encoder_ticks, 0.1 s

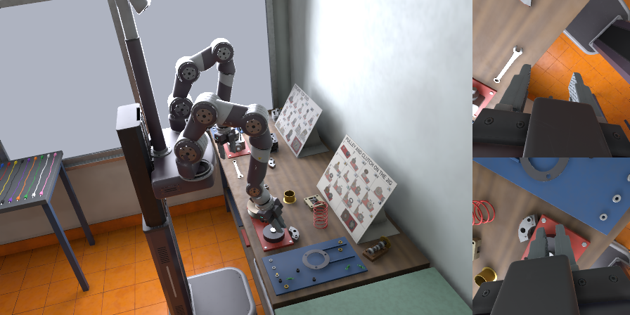R joints 20 30 65 97 -1 -34 35, 338 -288 122, 35 -12 -93, -77 -60 -22, 15. L joints 0 21 37 137 -1 -16 -59, 235 189 220, 1 -1 -100, -87 -50 0, 57. Torso joints 869. Base. Camera 30 -1407 1188, 13 84 -53, 97 -22 -11
2276,2390,2784,3156,2037,1661,2444,15,2053,2292,2468,3608,2034,1866,1371,57,869,0,0,2048

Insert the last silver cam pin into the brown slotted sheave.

2379,2460,2896,3074,2043,1376,2299,15,2051,2292,2468,3607,2037,1866,1370,57,869,0,0,2048
